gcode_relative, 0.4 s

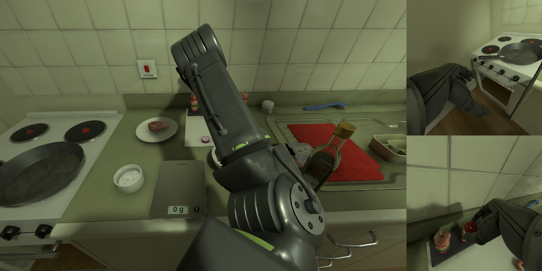R 498 -730 168, 39 -9 -92, -24 -97 -1, 17, tips 13 18 104, 13 58 105, 6 37 56, -8 35 50, -18 34 45. L 459 295 211, 9 -46 -88, -98 -18 0, 72, tips 13 3 104, 18 -82 105, 4 -82 105, -11 -82 102, -23 -83 89. Base. Head -58 40. Camera 98 -71 498, 41 -65 -64, -85 -53 0

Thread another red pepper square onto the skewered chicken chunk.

T1 G91 G1 X-1.1 Y-14.7 Z-6.5 A0.0 B0.0 C0.0 S2.2
T1 M100 (thumb) 0.4 -0.2 0.0
T1 M100 (index) -0.1 -0.3 -0.2
T1 M100 (middle) 0.0 0.9 -1.7
T1 M100 (ring) 0.1 1.1 -2.0
T1 M100 (little) -0.8 1.2 -2.0
T2 G91 G1 X0.0 Y-0.9 Z0.2
